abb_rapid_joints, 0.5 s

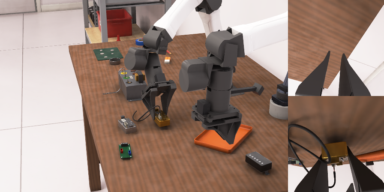R joints 18 19 107 36 53 -67, 412 -110 27, 4 65 -76, -100 0 -5, 38. L joints 2 18 81 77 89 6, 385 280 129, 6 -2 -100, -6 100 -2, 22. Camera 955 1204 706, -32 -86 -39, -93 36 -3
T_ROB_R: MoveAbsJ [18.1,19.4,107.3,36.0,52.7,-67.3], vmax, fine, tool0;
T_ROB_R: g_MoveTo 37.9;
T_ROB_L: MoveAbsJ [2.4,18.5,80.8,77.4,89.1,5.6], vmax, fine, tool0;
T_ROB_L: g_MoveTo 22.1;

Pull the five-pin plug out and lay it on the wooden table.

T_ROB_R: MoveAbsJ [28.9,3.0,117.5,27.8,69.5,-64.2], vmax, fine, tool0;
T_ROB_R: g_MoveTo 27.9;
T_ROB_L: MoveAbsJ [14.1,5.6,83.2,79.0,88.7,24.9], vmax, fine, tool0;
